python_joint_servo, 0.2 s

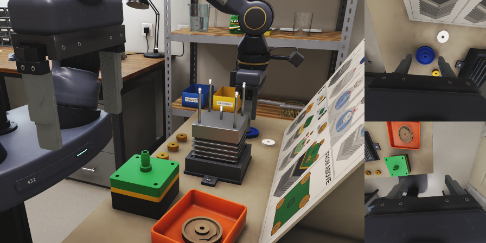R joints -15 18 -3 91 -19 76 13, 450 -189 177, 0 0 -100, 10 -99 0, 96. L joints -25 41 -40 89 6 55 -4, 515 246 35, 0 0 -100, 10 -100 0, 66. Torso joints 453. Camera 691 -430 301, -42 83 -37, 89 46 0
right.servo_j([-0.269, 0.316, -0.046, 1.591, -0.335, 1.331, 0.220])
right.gripper.move(0.096)
left.servo_j([-0.439, 0.710, -0.697, 1.550, 0.101, 0.963, -0.074])
left.gripper.move(0.066)
torso.move(0.453)

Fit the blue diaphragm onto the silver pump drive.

left.servo_j([-0.424, 0.730, -0.687, 1.566, 0.109, 0.926, -0.079])
